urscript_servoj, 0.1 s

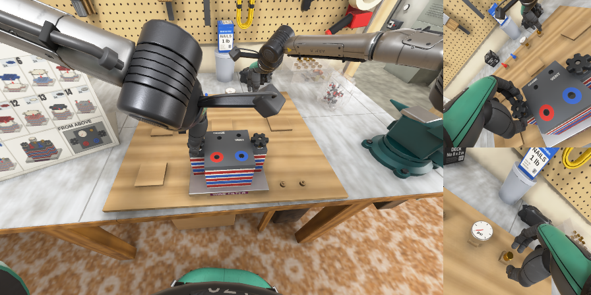R joints 108 19 -116 64 -97 47 -132, 688 -79 64, 4 0 -100, 99 11 4, 32, tips 15 23 124, 24 70 125, 7 70 125, -10 40 66, -21 39 60. L joints 146 34 -118 139 83 -76 104, 356 72 137, 3 10 -99, -100 -8 -4, 32, tips 13 -24 124, 25 -71 125, 6 -70 125, -10 -40 65, -21 -39 59. Torso joints 291. Base. Head 3 44. Camera 115 4 394, 66 4 -75, 5 -100 0
servoj([1.8885, 0.3292, -2.0241, 1.1166, -1.6989, 0.8146, -2.3107]) # right
rq_move(171) # right
set_thumb([0.015, 0.023, 0.124]) # right
set_index([0.024, 0.070, 0.125]) # right
set_middle([0.007, 0.070, 0.125]) # right
set_ring([-0.010, 0.040, 0.066]) # right
set_little([-0.021, 0.039, 0.060]) # right
servoj([2.5456, 0.5867, -2.0540, 2.4278, 1.4451, -1.3202, 1.8232]) # left
rq_move(171) # left
set_thumb([0.013, -0.024, 0.124]) # left
set_index([0.025, -0.071, 0.125]) # left
set_middle([0.006, -0.070, 0.125]) # left
set_ring([-0.010, -0.040, 0.065]) # left
set_little([-0.021, -0.039, 0.059]) # left
set_torso([0.291])
set_base([0.000, 0.000, 0.0000])
set_head([0.0541, 0.7663])

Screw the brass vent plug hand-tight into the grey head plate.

servoj([1.8870, 0.3268, -2.0235, 1.1126, -1.6976, 0.8150, -2.3127]) # right
set_thumb([0.015, 0.024, 0.124]) # right
servoj([2.5344, 0.6725, -2.0640, 2.4584, 1.3913, -1.2428, 1.6614]) # left
rq_move(222) # left
set_thumb([0.018, -0.046, 0.117]) # left
set_index([0.023, -0.060, 0.122]) # left
set_middle([0.006, -0.061, 0.122]) # left
set_ring([-0.010, -0.040, 0.063]) # left
set_little([-0.021, -0.039, 0.057]) # left
set_base([0.000, 0.000, -0.0004])
set_head([0.0535, 0.7638])
